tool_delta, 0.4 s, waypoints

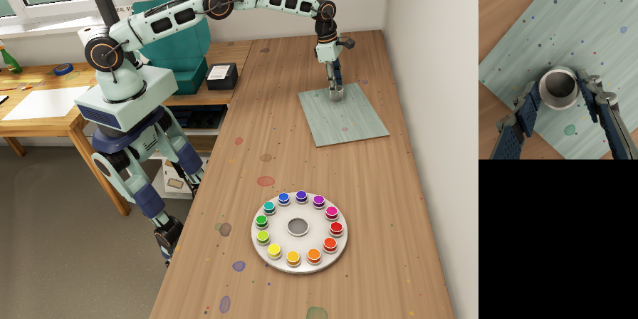R 254 683 1084, 17 98 -9, -47 0 -88, 49. Base. Camera 745, -11 67 73, 99 17 0

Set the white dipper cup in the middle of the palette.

R503502484500500500493
